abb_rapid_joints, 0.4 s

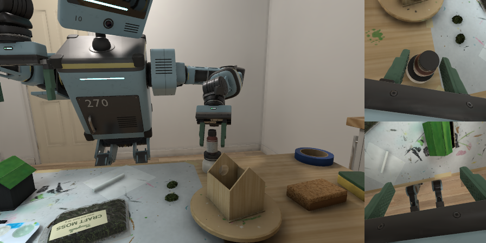R joints 138 27 -85 97 -74 100 -108, 493 -98 1003, 0 0 -100, 0 -100 0, 110. L joints -39 82 60 134 -117 45 -154, 454 378 846, 63 -22 -75, -33 -94 -1, 52. Torso joints 329. Camera 1010 232 1030, -97 10 -20, 11 99 -3
T_ROB_R: MoveAbsJ [138.3,27.0,-84.9,97.3,-74.1,100.2,-107.6], vmax, fine, tool0;
T_ROB_R: g_MoveTo 110.0;
T_ROB_L: MoveAbsJ [-39.3,82.2,60.3,134.3,-117.4,44.7,-153.7], vmax, fine, tool0;
T_ROB_L: g_MoveTo 51.7;
Set_torso [328.6];

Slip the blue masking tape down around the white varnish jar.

T_ROB_R: MoveAbsJ [138.4,26.9,-84.9,97.3,-74.0,100.2,-107.6], vmax, fine, tool0;
T_ROB_L: MoveAbsJ [-39.2,74.6,69.6,141.1,-115.0,55.2,-148.9], vmax, fine, tool0;
T_ROB_L: g_MoveTo 105.5;
Set_torso [327.7];
